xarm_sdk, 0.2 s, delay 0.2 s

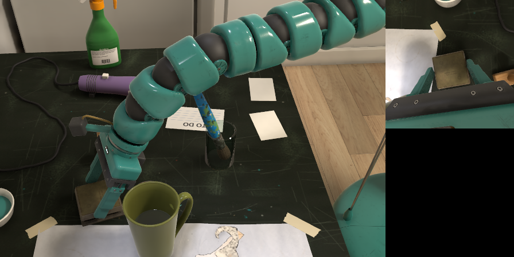R 856 -457 784, 43 -25 -87, -49 -87 1, 75. Camera 1157 37 1457, -55 -48 -68, -66 75 0
arm.set_servo_cartesian([856.0, -457.3, 784.3, 179.6, -29.6, -29.5])
arm.set_gripper_position(583)

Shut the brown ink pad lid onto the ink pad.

arm.set_servo_cartesian([855.8, -458.0, 768.9, 179.6, -29.6, -29.4])
arm.set_gripper_position(510)
